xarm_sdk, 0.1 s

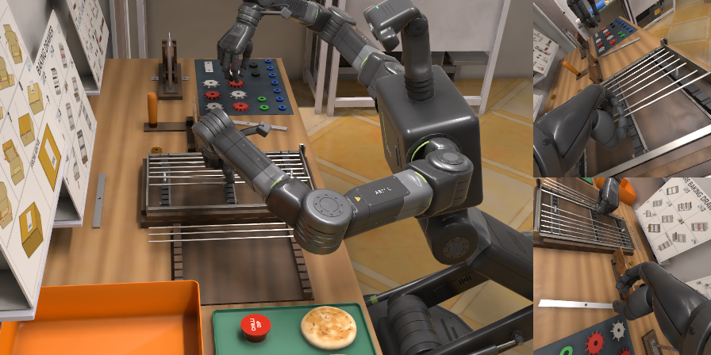R 473 -332 971, 0 0 -100, 63 77 0, 22, tips 15 28 124, 24 65 125, 6 65 125, -10 40 66, -21 40 59. L 519 46 885, -15 0 -99, -1 100 0, 0, tips 18 -37 106, 19 -52 108, 7 -45 63, -10 -43 56, -22 -41 51. Base. Camera 639 1454 1803, -12 -83 -54, -99 11 5
right.set_servo_cartesian([473.5, -332.4, 971.0, 179.9, -0.1, 140.7])
right.set_gripper_position(193)
right.move_thumb(15.0, 28.4, 123.9)
right.move_index(24.2, 65.1, 125.1)
right.move_middle(6.2, 65.3, 125.0)
right.move_ring(-9.9, 40.5, 65.9)
right.move_little(-21.1, 39.5, 59.4)
left.set_servo_cartesian([518.8, 46.0, 884.7, 179.9, -8.8, -179.7])
left.set_gripper_position(0)
left.move_thumb(17.8, -37.4, 106.0)
left.move_index(19.5, -52.1, 107.7)
left.move_middle(6.7, -44.6, 62.9)
left.move_ring(-10.4, -42.6, 56.0)
left.move_little(-21.7, -41.5, 51.2)
base.move(0.0, 0.0, 0.0)

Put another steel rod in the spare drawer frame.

right.set_servo_cartesian([473.5, -332.2, 971.1, 179.9, -0.1, 140.7])
right.set_gripper_position(197)
right.move_thumb(14.8, 28.4, 123.9)
right.move_middle(6.2, 65.3, 124.9)
right.move_ring(-10.0, 40.6, 65.2)
right.move_little(-21.6, 39.4, 58.9)
left.set_servo_cartesian([518.5, 39.3, 874.6, 180.2, -8.5, -179.2])
left.move_thumb(18.6, -41.2, 104.5)
left.move_index(19.6, -48.7, 105.5)
left.move_middle(6.6, -44.1, 63.6)
left.move_ring(-10.6, -42.9, 55.6)
left.move_little(-21.1, -41.0, 51.6)
base.move(0.1, -0.1, 0.0)
